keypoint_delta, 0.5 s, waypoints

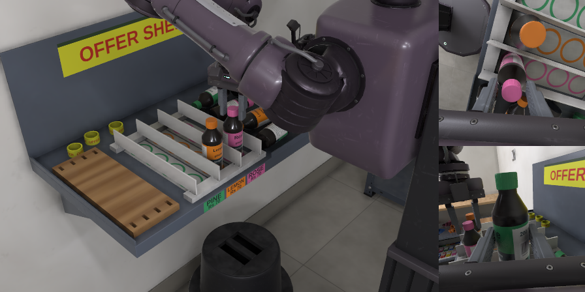R 75 573 1238, -86 1 -51, -51 0 86, 48. L 21 613 1064, 1 100 1, -86 0 51, 42. Base. Camera 743, -1 56 83, 100 2 0

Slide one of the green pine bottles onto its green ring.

R492496483497500506504500494 L502388520507501506494501489 B500500500
